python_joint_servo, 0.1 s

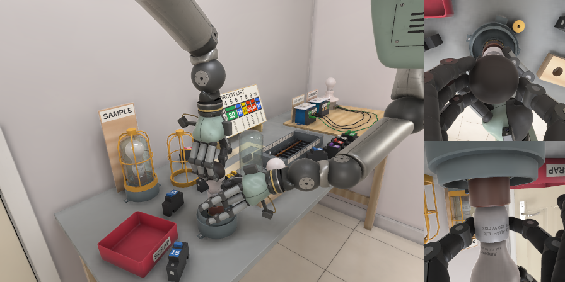R joints -2 -5 -72 77 46 -11 -87, 418 215 102, 85 40 -34, -42 91 -1, 30, tips 0 -27 146, 23 78 145, 0 20 144, -23 84 143. L joints 96 43 -122 119 -63 -10 -102, 418 212 179, 1 0 -100, 8 -100 0, 52, tips 0 34 144, 23 -29 146, 0 -36 146, -23 -26 146. Torso joints 912. Base. Camera 34 656 494, 61 -70 -38, -77 -63 -6
right.servo_j([-0.043, -0.095, -1.250, 1.348, 0.805, -0.187, -1.521])
right.gripper.move(0.030)
right.move_thumb(0.000, -0.027, 0.146)
right.move_index(0.023, 0.078, 0.145)
right.move_middle(0.000, 0.020, 0.144)
right.move_ring(-0.023, 0.084, 0.143)
left.servo_j([1.673, 0.746, -2.123, 2.085, -1.106, -0.172, -1.780])
left.gripper.move(0.052)
left.move_thumb(0.000, 0.034, 0.144)
left.move_index(0.023, -0.029, 0.146)
left.move_middle(0.000, -0.036, 0.146)
left.move_ring(-0.023, -0.026, 0.146)
torso.move(0.912)
base.move(0.000, 0.000, 0.000)

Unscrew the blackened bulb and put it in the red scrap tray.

right.servo_j([-0.056, -0.104, -1.251, 1.338, 0.830, -0.176, -1.523])
right.gripper.move(0.019)
right.move_thumb(0.000, -0.028, 0.146)
right.move_middle(0.000, 0.019, 0.144)
right.move_ring(-0.023, 0.085, 0.142)
left.servo_j([1.634, 0.760, -2.090, 2.069, -1.125, -0.186, -1.420])
left.gripper.move(0.038)
left.move_thumb(0.000, 0.006, 0.136)
left.move_index(0.023, -0.016, 0.143)
left.move_middle(0.000, -0.014, 0.142)
left.move_ring(-0.023, -0.018, 0.144)
torso.move(0.914)
